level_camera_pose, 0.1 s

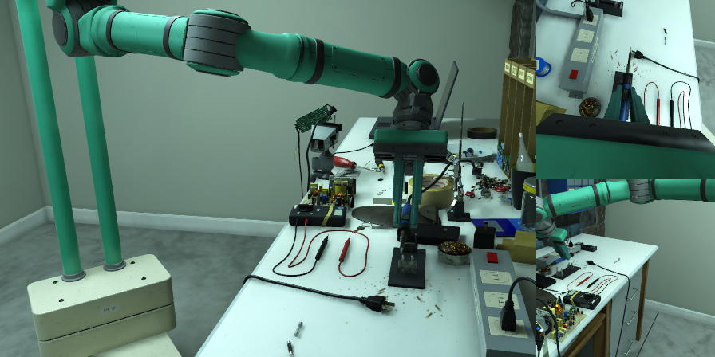R 227 358 883, -18 81 -56, -96 -1 29, 17. Camera 446, -1 29 96, 100 5 0
R557589471482581444404499529017

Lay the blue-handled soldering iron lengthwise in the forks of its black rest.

R559590471483581444404500529000
